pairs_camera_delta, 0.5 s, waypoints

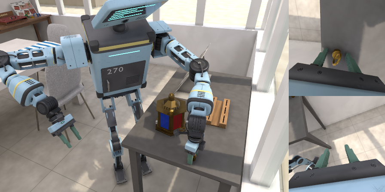R -334 216 981, 53 83 17, -54 48 -69, 50. L 230 290 981, 5 83 55, 55 -48 68, 58. Base. Camera 806, -4 -83 -55

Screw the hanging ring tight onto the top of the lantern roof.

R: position x=+0 y=+0 z=+0 | L: position x=+0 y=+0 z=+0 rotation rx=+0.0 ry=-0.2 rz=-0.1 grip=-42 | base forward=+0 left=+0 turn_left=+0.0
